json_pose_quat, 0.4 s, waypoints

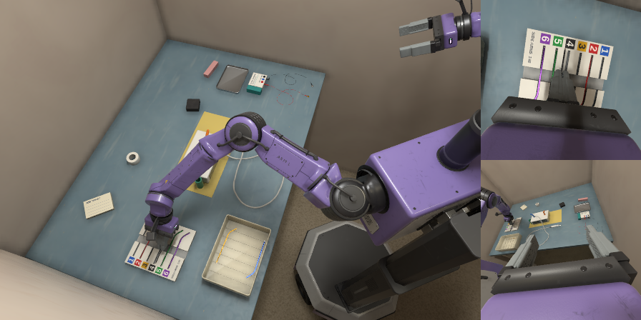R 419 -121 1236, 48 76 -44, 82 -57 -11, 94. L 232 743 842, -37 30 -88, 64 77 0, 2. Base. Camera -131 550 1894, 47 -13 -87, -35 -94 -5
{"right": {"position": [0.419, -0.121, 1.236], "rotation": [0.285, -0.763, -0.367, -0.448], "gripper": 0.094}, "left": {"position": [0.232, 0.743, 0.842], "rotation": [0.233, -0.329, -0.912, -0.082], "gripper": 0.002}, "base": [0.000, 0.000, 0.000]}

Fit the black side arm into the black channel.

{"right": {"position": [0.418, -0.122, 1.235]}, "left": {"position": [0.231, 0.743, 0.836], "rotation": [0.232, -0.328, -0.912, -0.082], "gripper": 0.000}}
